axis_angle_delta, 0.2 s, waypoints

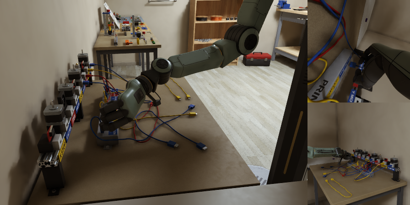R 292 680 71, 59 71 -39, -77 64 1, 10, tips 22 36 128, 24 77 130, 8 52 88, -13 49 78. Base. Camera -262 1023 434, 62 -65 -43, -73 -69 -1

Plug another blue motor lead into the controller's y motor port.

position: 0.0 0.0 -0.1; gripper: 1.0; thumb: 0.1 0.1 0.1; index: 0.0 0.0 0.0; middle: 0.0 0.0 0.1; ring: 0.0 0.0 0.0
base: 0.0 0.0 0.0
